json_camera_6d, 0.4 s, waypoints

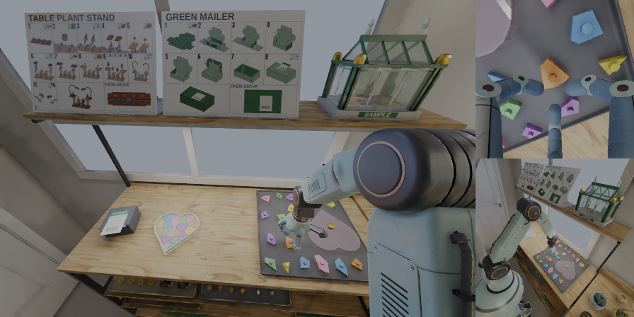R 230 333 667, 1 82 57, -91 24 -33, 32, tips 0 -24 132, 20 12 132, -20 12 132. Base. Camera 722, 0 -81 -58
{"arm": {"position": [0.230, 0.333, 0.667], "rotation": [0.406, 0.520, -0.752, -0.914, 0.237, -0.330], "gripper": 0.032, "thumb": [0.000, -0.024, 0.132], "index": [0.020, 0.012, 0.132], "middle": [-0.020, 0.012, 0.132]}, "base": [0.000, 0.000, 0.000]}

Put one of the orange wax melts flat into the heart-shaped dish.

{"arm": {"position": [0.233, 0.346, 0.685], "rotation": [0.406, 0.524, -0.749, -0.914, 0.240, -0.327], "gripper": 0.032, "thumb": [0.000, -0.024, 0.132], "index": [0.021, 0.012, 0.132], "middle": [-0.021, 0.012, 0.132]}, "base": [0.000, 0.000, 0.000]}
